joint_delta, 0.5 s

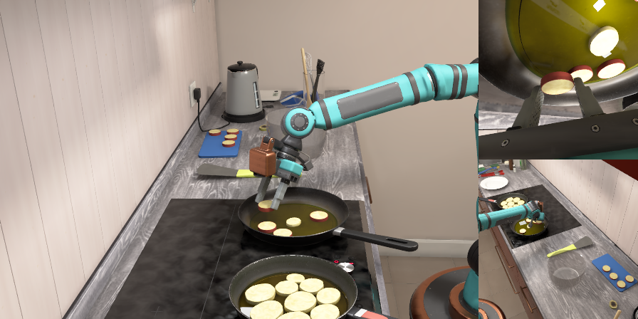R joints 12 4 98 24 51 -46, 794 -89 57, 52 21 -83, -39 92 -1, 46. Camera 1311 1169 717, -31 -88 -37, -93 35 -5

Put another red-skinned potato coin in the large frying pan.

R500501510505490493499
